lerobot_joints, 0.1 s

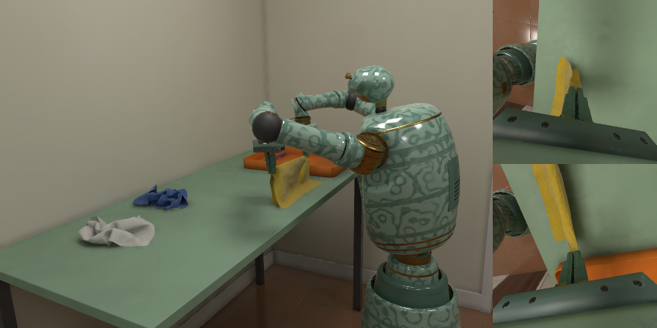R joints 126 35 -98 105 149 -113 14, 481 -143 128, -8 -1 -100, 100 1 -8, 1. L joints 131 41 -104 108 150 -109 10, 472 175 129, -9 -1 -100, 100 2 -9, 2. Torso joints 205. Base. Camera -294 1541 548, 52 -82 -24, -85 -53 -5
{"right_j1.pos": 125.9, "right_j2.pos": 35.3, "right_j3.pos": -98.0, "right_j4.pos": 104.5, "right_j5.pos": 149.1, "right_j6.pos": -112.6, "right_j7.pos": 14.3, "right_grip.pos": 1, "left_j1.pos": 130.6, "left_j2.pos": 41.0, "left_j3.pos": -103.5, "left_j4.pos": 108.0, "left_j5.pos": 149.9, "left_j6.pos": -109.3, "left_j7.pos": 10.4, "left_grip.pos": 2, "t1.pos": 204.9, "forward.pos": 0.0, "left.pos": 0.0, "turn_left.pos": 0.0}

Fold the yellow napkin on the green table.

{"right_j1.pos": 122.3, "right_j2.pos": 33.1, "right_j3.pos": -98.6, "right_j4.pos": 98.2, "right_j5.pos": 148.1, "right_j6.pos": -113.4, "right_j7.pos": 10.6, "right_grip.pos": 0, "left_j1.pos": 126.6, "left_j2.pos": 38.8, "left_j3.pos": -103.8, "left_j4.pos": 102.2, "left_j5.pos": 148.6, "left_j6.pos": -109.8, "left_j7.pos": 6.6, "left_grip.pos": 0, "t1.pos": 205.0, "forward.pos": 0.0, "left.pos": 0.0, "turn_left.pos": 0.0}
